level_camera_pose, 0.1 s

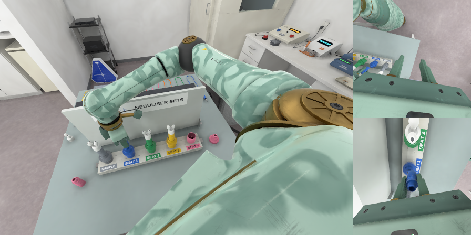R -207 464 262, 0 100 -1, 56 0 -83, 25. L -417 243 -77, 0 100 1, -97 0 -26, 42. Base. Head -45 50. Camera 623, 0 77 64, 100 0 0
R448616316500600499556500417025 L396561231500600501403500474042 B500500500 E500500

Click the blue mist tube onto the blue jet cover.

R447619317499600500558501419016
